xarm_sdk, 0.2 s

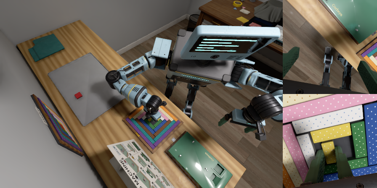R 426 -207 29, 0 0 -100, 53 85 0, 21. L 478 182 295, 0 0 -100, 0 -100 0, 110. Base. Camera 825 -191 948, -52 -12 -85, -26 96 3
right.set_servo_cartesian([426.1, -206.8, 28.5, 179.7, -0.1, 147.9])
right.set_gripper_position(160)
left.set_servo_cartesian([478.4, 182.4, 295.1, 180.0, 0.0, 0.1])
left.set_gripper_position(850)
base.move(0.0, 0.0, 0.0)

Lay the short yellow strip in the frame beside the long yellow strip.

right.set_servo_cartesian([426.4, -206.8, 28.7, 179.7, -0.1, 147.9])
right.set_gripper_position(276)
base.move(0.1, 0.1, 0.0)
